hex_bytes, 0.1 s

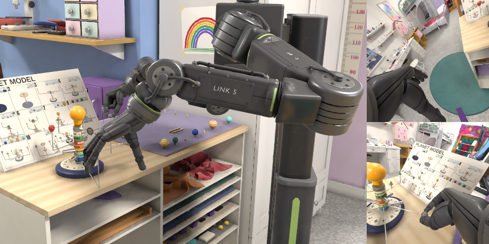R -239 375 1413, -17 90 -40, -93 -1 38, 3, tips 13 29 105, 13 52 105, 6 38 53, -8 36 47, -18 35 43. L -124 309 777, 0 100 0, 100 0 3, 81, tips 13 10 103, 18 -89 104, 3 -90 105, -11 -90 102, -24 -88 86. Base. Camera 525, 1 27 96, 100 -2 0

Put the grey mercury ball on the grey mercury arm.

90187E81B8787F175BFFF800800800800800800800800800800800800800800800800800800800800800000800800800800800800800800800800800800800800800800800800
